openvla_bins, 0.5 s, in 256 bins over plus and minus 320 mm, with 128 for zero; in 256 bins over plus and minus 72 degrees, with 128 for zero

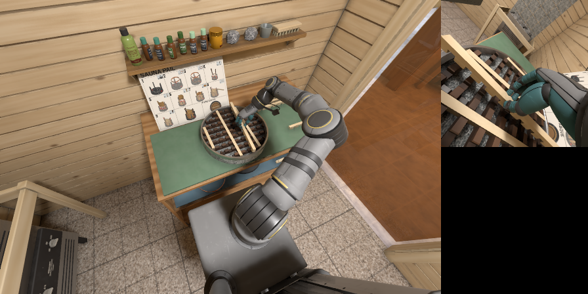R 106 -103 797, -7 56 83, -95 21 -22, 8, tips 13 29 104, 20 49 105, 6 49 105. Base. Head -22 56. Camera 720, 0 -55 -83

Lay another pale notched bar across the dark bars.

122 130 130 128 126 125 0 128 128 128 128 128 128 128 128 128 128 128 128 128 128
